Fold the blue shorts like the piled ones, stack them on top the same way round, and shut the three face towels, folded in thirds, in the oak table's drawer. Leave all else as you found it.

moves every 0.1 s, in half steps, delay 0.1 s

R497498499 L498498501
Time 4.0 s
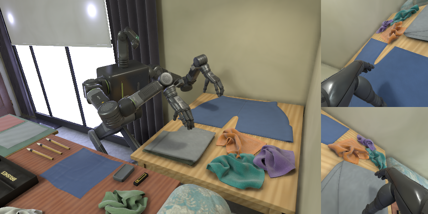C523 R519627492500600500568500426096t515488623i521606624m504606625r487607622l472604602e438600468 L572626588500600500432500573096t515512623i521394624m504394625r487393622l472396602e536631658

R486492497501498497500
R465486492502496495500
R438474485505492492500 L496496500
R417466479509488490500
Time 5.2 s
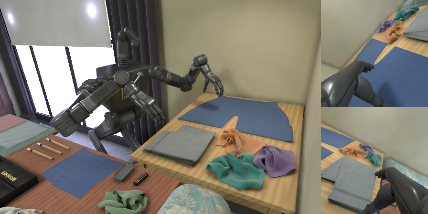C523 R478610483518597516582494443096t515488623i521606624m504606625r487607622l472604602e385601457 L572626588500600500432500573096t515512623i521394624m504394625r487393622l472396602e536631658

R403462476510484487500
R403462476510484487500
R403462476510486487500
R403462476510486487500
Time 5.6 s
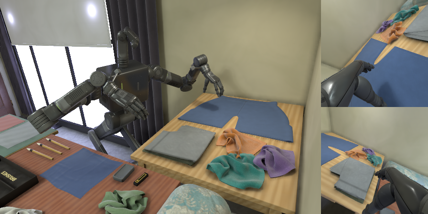C523 R462604479524594523586491450096t515488623i521606624m504606625r487607622l472604602e364599463 L572626588500600500432500573096t515512623i521394624m504394625r487393622l472396602e536631658

R414466478510486487500
R430470480509488490500
R454480488506492493500
hold
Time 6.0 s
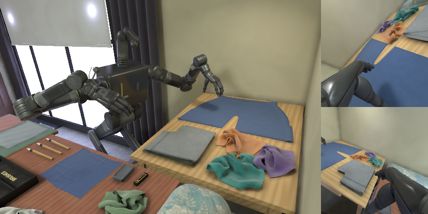C523 R446598475529591531589486457096t515488623i521606624m504606625r487607622l472604602e341591478 L572626588500600500432500573096t515512623i521394624m504394625r487393622l472396602e536631658

hold
hold
hold
R516502492497504503500t500501500r500499500l500499501 L505494479t500499500r500502500l500501501e512470508
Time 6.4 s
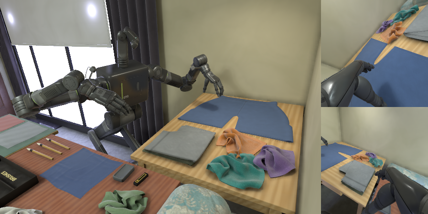C523 R445597475529590532590486458096t515488623i521606624m504606625r487607622l472604602e338589481 L572626588500600500432500573096t515512623i521394624m504394625r487393622l472396602e536631658

R534506482496506506500t500508502i500496501m500498500r500496500l500497502 L509492458t500493502i500504501m500502500r500505500l500503502e524440517
R553508471494508507500t500501501i500498501r500498500l500499501 L514488437500498500500t500499501i500502501r500502500l500501501e537416511
R563510465495510508500t500509502i500496501m500497500r500497500l500498501 L515490428t500490502i500504501m500503500r500502500l500502501e542414497
R566510466493510509500t500520502i500492502m500495500r500496500l500497502 L515488423500496500500t500479502i500508502m500505500r500504500l500503502e545428478
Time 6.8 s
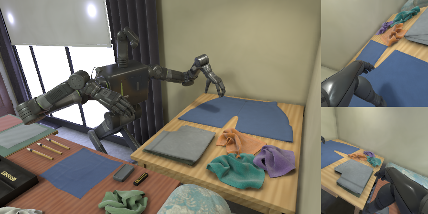C523 R452598471527592528588488455096t515491624i521603625m504605625r488604622l472602604e346594474 L574625579500600501432499573096t515509624i521397625m504395625r488397622l472398604e540622660

R565510468493510509500t500503500i500496500l500498501 L517488427t500497500i500504500l500502501e545474446
R563510469492510507500t500501500i500497500m500498500r500495500l500498501 L517486427497496499500t500499500i500503501m500502500r500505500l500502501e543514419
R569510467493512509500t500490498i500503499m500499500r500499500l500501500 L516486419t500511498i500497499m500501500r500501500l500499500
R575512462491512510500t500499499i500497500m500495500r500495500l500498501 L516484410497498499500t500501499i500502499m500505500r500504500l500502501
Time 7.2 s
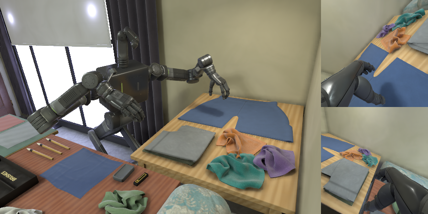C523 R464601464523595523586491449084t515499626i521597626m504600625r488598622l472599605e364600463 L577623565500600501430499572084t515500626i521402626m504400625r488402622l472401605e548615651

R579512461491512510500t500500499r500495500l500496502 L519482405499498498500t500500499i500502499r500505500l500504502
R580514458489514511500t500502499m500495500l500495502 L518482403499496498500t500498499i500503499m500505500r500505500l500505502
R581512460489514511500t500503499i500497499m500495500r500495500l500496502 L518482403t500497499i500505500m500505500r500505500l500504502
R581512460490514513500t500504500m500495500r500495500l500497501 L517482405t500496500i500506500m500505500r500505500l500503501
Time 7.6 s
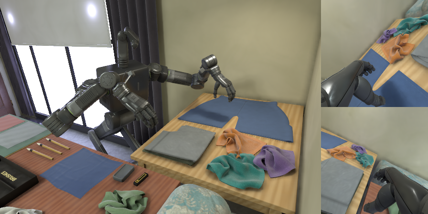C523 R480604456517597515581495442080t515500624i521594626m504595625r488593622l472594607e383601458 L581620547500600500429499570080t515500624i521405625m504405625r488407622l472406607e555618629

R581512460492514512500t500506500i500496500m500495500r500495500l500496501 L518482407500498500500t500495500i500506500m500505500r500505500l500504501
R582514457491514510500t500506500i500494500m500495500r500495500l500495501 L519482405500496500500t500494500i500505500m500505500r500505500l500505501
R582514457489512511500t500505500i500494500m500495500r500495500l500495501 L519482405i500506500m500505500r500504500l500505501
R582514457489512511500t500505500i500495500m500495500r500495500l500496500 L518482403497496499500t500495500i500506500m500505500r500505500l500504500
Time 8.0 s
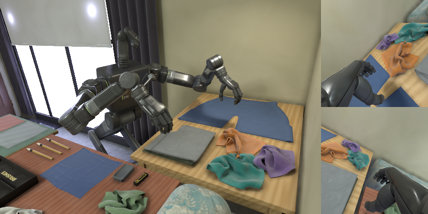C523 R496607447510599509576498435067t515506624i521588625m504588625r488587622l472588609e401599457 L584617528499600501428499569067t515494624i521413625m504412625r488413622l472412609e557616609

R583512459489512511500t500505500i500495500m500495500r500496500l500496500 L517482405t500495500i500505500m500505500r500505500l500504500
R580512458491514510500t500505500i500494500m500495500r500496500l500496500 L518484407499496498500t500495500i500505500m500505500r500505500l500504500
R570510464492512507500t500505500m500495500r500497500 L516484419t500495500m500505500
R555508470492510507500t501512499i500494500 L511486435t500491500i500505500m500502500
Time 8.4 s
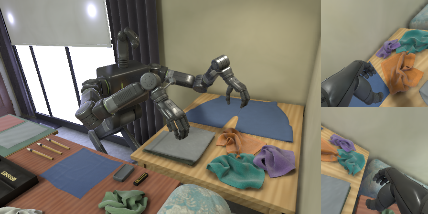C523 R511610439502600503571500429055t515512624i521581625m504582625r488581622l472583609e419595459 L588614510499600501426499567055t515488624i521420625m504418625r488419622l472417609e555611591

R532504483t500500501i500499500m500499500 L506490461t500499500i500501500m500501500
Rt500499500m500499500 Lt500501500m500501500
L499498498497498499500t500502500
L497498503i500499500
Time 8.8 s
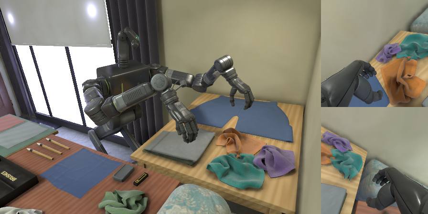C523 R517611435500600500568500427049t515515625i521579625m504580625r488580622l472582609e428592462 L589613502500600501426499567050t515486624i521421625m504420625r488420622l472418609e553606583

hold
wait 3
R496496501 L496496501
R496494501 L496494501
hold
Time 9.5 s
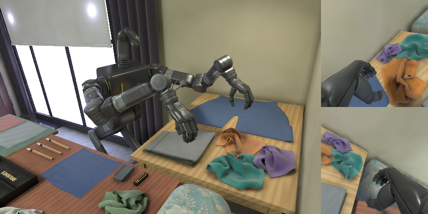C523 R517611435500600500568500427050t515515624i521579625m504579625r488580622l472582609e427592462 L589613503500600500425500567050t515486624i521421625m504421625r488420622l472418609e553607583

hold
L499498503
hold
B501500502
B505502510
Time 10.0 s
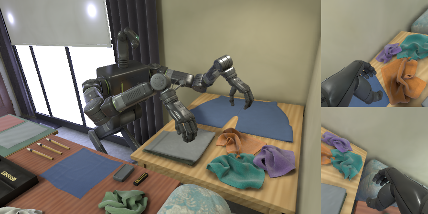C523 R517610435500600500568500427050t515515624i521579625m504579625r488580622l472582609e427592462 L589613503500600500425500567050t515486624i521421625m504421625r488420622l472418609e553607583

L498498501 B512504524
R503500501 B520506540
B526509553
B532511563
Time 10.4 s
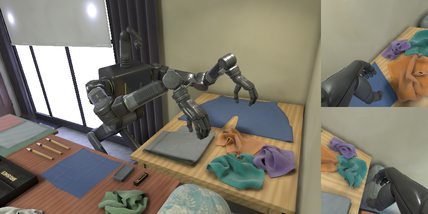C523 R539611441500600500576500434050t515515624i521579625m504579625r488580622l472582609e447592459 L603613516500600500419500559050t515486624i521421625m504421625r488420622l472418609e560607592

B535513570
B537513575
B538514577
B538514576
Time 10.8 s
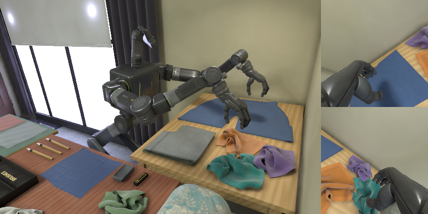C523 R576611458500600500586500449050t515515624i521579625m504579625r488580622l472582609e477592458 L626613543500600500410500543050t515486624i521421625m504421625r488420622l472418609e568607608

B536514574
B532512566
B528510556
B522507543
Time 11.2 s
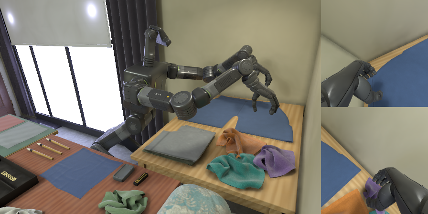C523 R616611488500600500595500470050t515515624i521579625m504579625r488580622l472582609e524592467 L647613582500600500402500522050t515486624i521421625m504421625r488420622l472418609e576607634

B514505530
B507502515
hold
hold
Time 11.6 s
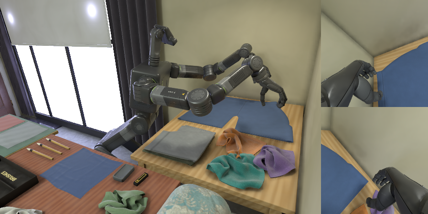C523 R625610496500600500597500475050t515515624i521579625m504579625r488580622l472582609e535592470 L650613592500600500401500517050t515486624i521421625m504421625r488420622l472418609e577607641

hold
hold
hold
hold
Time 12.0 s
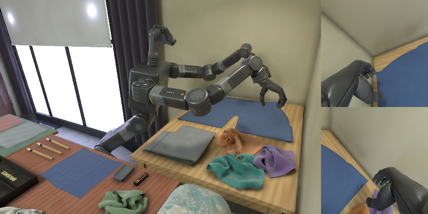C523 R625611496500600500597500475050t515515624i521579625m504579625r488580622l472582609e534592470 L650613591500600500401500517050t515486624i521421625m504421625r488420622l472418609e576607640

hold
hold
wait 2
R498502501 L498502501
R500516500e502504495 L500516500e506526487
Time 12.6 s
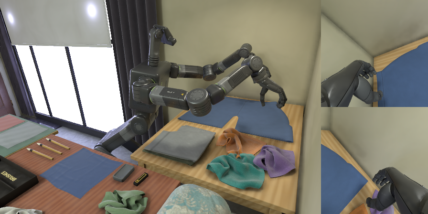C523 R625611496500600500597500475050t515515624i521579625m504579625r488580622l472582609e534592470 L650613591500600500401500517050t515486624i521421625m504421625r488420622l472418609e577607640

R500538500501500502500e505514485 L500538500501500502500e512558480
R501558497e507530478 L501560497e517582476
R501564497e508540477 L503564497e518588480
R499556498e508542477 L499556498e517584483
